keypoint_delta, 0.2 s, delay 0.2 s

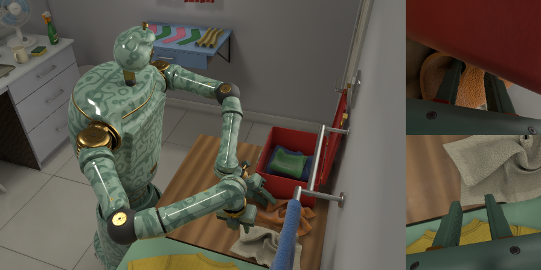R 80 914 711, 16 97 20, 93 -8 -37, 30. L 196 991 878, 72 66 -21, 56 -74 -37, 30. Base. Camera 1026, -2 61 79, 100 4 0

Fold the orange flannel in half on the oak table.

L498504501493509506508489496 B500500500
